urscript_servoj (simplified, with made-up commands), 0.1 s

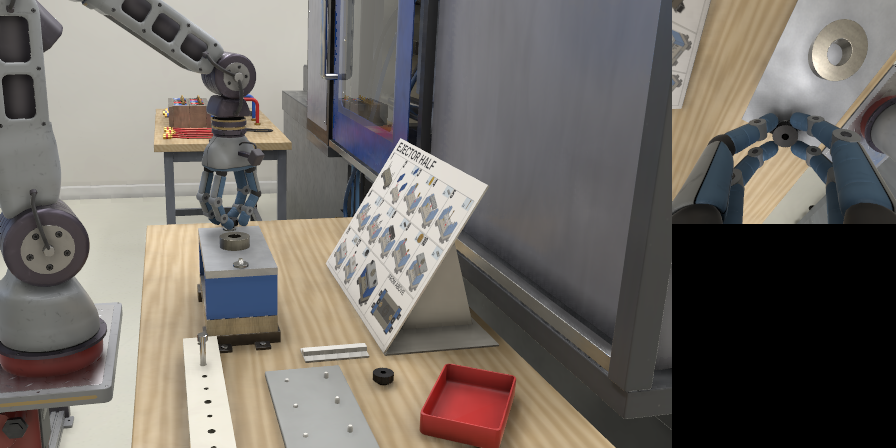R joints -16 -8 132 1 56 165, 612 90 1000, 0 1 -100, -86 -51 0, 13, tips 18 -14 147, 18 15 147, -18 15 147, -18 -15 147. Torso joints 322. Base. Camera 504 -1166 1353, 23 93 -28, 97 -23 2
servoj([-0.2814, -0.1353, 2.2991, 0.0106, 0.9798, 2.8810])
rq_move(230)
set_thumb([0.018, -0.014, 0.147])
set_index([0.018, 0.015, 0.147])
set_middle([-0.018, 0.015, 0.147])
set_ring([-0.018, -0.015, 0.147])
set_torso([0.322])
set_base([0.000, 0.000, 0.0000])

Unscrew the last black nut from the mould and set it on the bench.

servoj([-0.2800, -0.1399, 2.3033, 0.0113, 0.9771, 2.7616])
rq_move(247)
set_thumb([0.018, -0.009, 0.147])
set_index([0.018, 0.010, 0.147])
set_middle([-0.018, 0.010, 0.147])
set_ring([-0.018, -0.010, 0.147])
